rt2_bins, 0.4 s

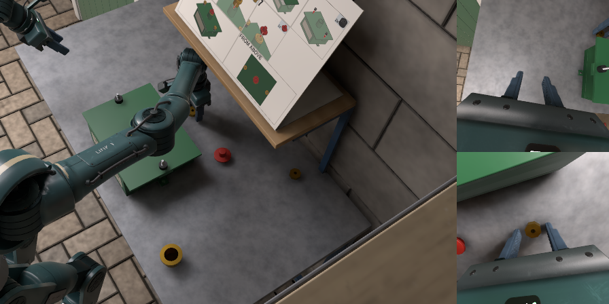R 622 -245 17, 1 0 -100, 50 87 1, 51. L 540 131 153, 45 -29 -85, -53 -85 0, 40. Base. Camera -130 -688 1173, 49 21 -84, 47 -88 6

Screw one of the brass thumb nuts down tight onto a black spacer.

0 128 128 125 128 128 128 138 128 128 128 128 128 128 162 128 128 128
